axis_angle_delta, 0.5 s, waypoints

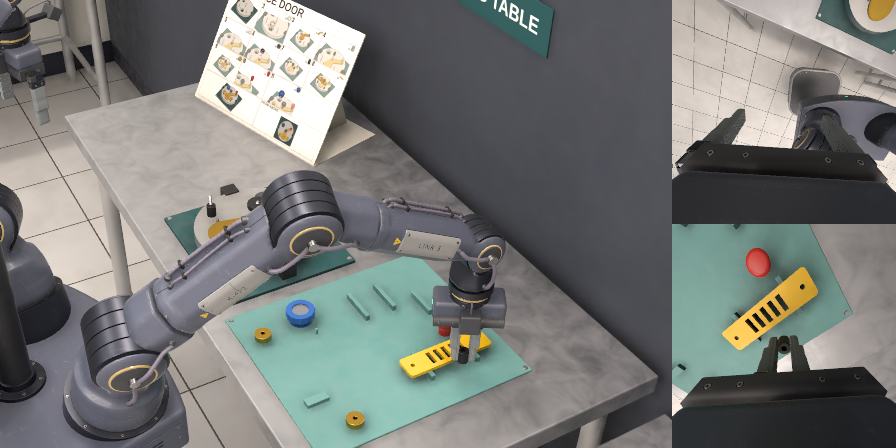R 518 -461 55, 0 0 -100, 69 -73 0, 17. L 219 311 309, 0 0 -100, 0 -100 0, 110. Base. Camera -436 -1137 1172, 56 57 -60, 72 -70 1

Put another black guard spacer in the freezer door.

right position: -3.2 17.5 4.6; rotation: 0.00 0.02 -1.00 12.1; gripper: 1.0
left position: 0.0 0.1 0.0; rotation: -0.76 -0.65 -0.02 0.1
base: 0.0 0.0 0.0
